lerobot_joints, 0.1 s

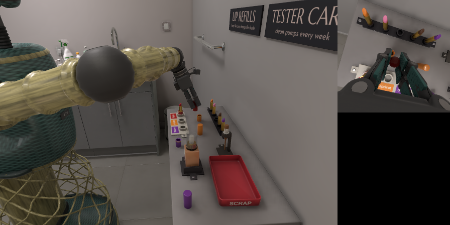R joints 106 15 80 99 -98 -78 -101, 756 150 103, 39 3 -92, 11 -99 1, 21. Torso joints 549. Camera 734 -711 473, -11 89 -44, 99 9 -5
{"j1.pos": 106.1, "j2.pos": 15.4, "j3.pos": 80.2, "j4.pos": 99.4, "j5.pos": -98.4, "j6.pos": -77.8, "j7.pos": -100.9, "grip.pos": 19, "t1.pos": 548.6}

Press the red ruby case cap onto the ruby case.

{"j1.pos": 107.0, "j2.pos": 13.8, "j3.pos": 81.9, "j4.pos": 101.9, "j5.pos": -96.8, "j6.pos": -78.4, "j7.pos": -100.9, "grip.pos": 0, "t1.pos": 549.9}
